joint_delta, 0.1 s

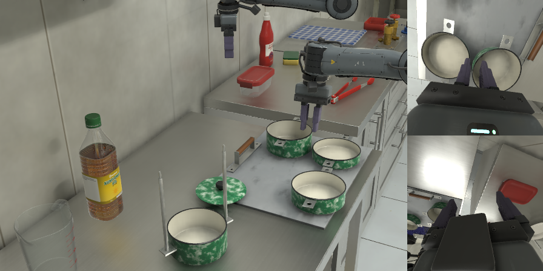R joints 18 -5 9 87 -28 -106 20, 523 -233 245, 0 0 -100, 0 -100 0, 94. L joints 2 12 -44 93 -51 -92 -18, 294 66 105, 8 19 -98, 92 -39 0, 24. Torso joints 711. Base. Camera 509 1449 797, 6 -89 -46, -100 -5 -4

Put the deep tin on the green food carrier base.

L517498464479516512518500 B500500500
